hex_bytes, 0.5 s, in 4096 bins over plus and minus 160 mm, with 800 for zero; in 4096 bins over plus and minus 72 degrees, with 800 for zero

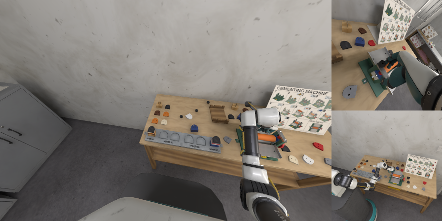R 526 567 343, 1 100 1, 93 -1 36, 40, tips 15 21 124, 24 80 126, 6 72 125, -10 41 66, -22 40 59. Base. Camera 727, 0 75 66, 100 1 0

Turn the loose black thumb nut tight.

97C72E7F68077FE801A9C8008008007F87B37FE800800800800800800800800800800800800
